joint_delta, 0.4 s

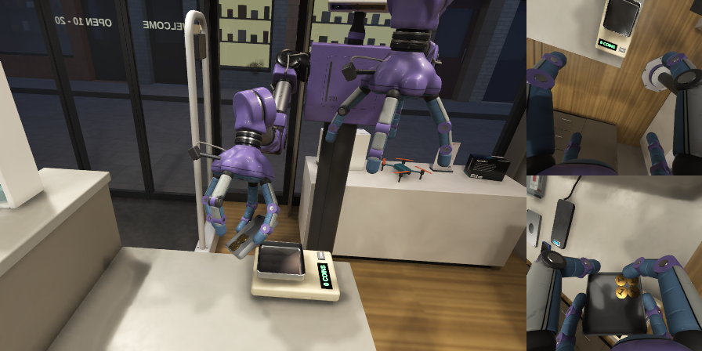R joints 49 3 74 36 -110 -127, 836 -303 164, 54 -6 -84, -79 32 -53, 93, tips 0 -44 174, 32 0 171, 18 69 178, -69 -18 178. L joints 96 -21 17 121 149 -151, 737 -10 345, 0 0 -100, -36 -93 0, 195, tips 0 110 179, 110 0 179, 0 -110 179, -110 0 179. Camera 1320 -184 544, -89 -11 -45, -14 99 4

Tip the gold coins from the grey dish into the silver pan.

R461488561647494581485t500500500i500500500m482473496r527517496 L500500499501498501500
